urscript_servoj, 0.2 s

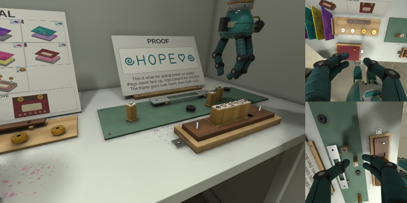R joints 128 92 -119 100 -72 71 32, 479 -404 906, -1 1 -100, -99 11 2, 30, tips 0 -24 145, 12 22 146, -12 23 146. L joints 116 64 -62 109 -70 103 -15, 436 137 1056, 0 0 -100, 0 -100 0, 34, tips 0 26 145, 12 -25 146, -12 -25 146. Torso joints 420. Base. Camera 186 -39 989, 84 -39 -38, -42 -91 0
servoj([2.2425, 1.5988, -2.0735, 1.7430, -1.2501, 1.2312, 0.5609]) # right
rq_move(195) # right
set_thumb([0.000, -0.024, 0.145]) # right
set_index([0.012, 0.022, 0.146]) # right
set_middle([-0.012, 0.023, 0.146]) # right
servoj([2.0226, 1.1185, -1.0892, 1.9039, -1.2266, 1.7926, -0.2655]) # left
rq_move(187) # left
set_thumb([0.000, 0.026, 0.145]) # left
set_index([0.012, -0.025, 0.146]) # left
set_middle([-0.012, -0.025, 0.146]) # left
set_torso([0.420])
set_base([0.000, 0.000, 0.0000])

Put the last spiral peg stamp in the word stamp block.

servoj([2.1773, 1.5149, -2.0742, 1.5972, -1.2165, 1.1817, 0.6739]) # right
rq_move(194) # right
set_thumb([0.000, -0.023, 0.145]) # right
set_index([0.012, 0.022, 0.147]) # right
set_middle([-0.012, 0.024, 0.146]) # right
servoj([2.0234, 1.1187, -1.0884, 1.9042, -1.2254, 1.7929, -0.2646]) # left
rq_move(186) # left
set_base([0.000, 0.000, -0.0001])
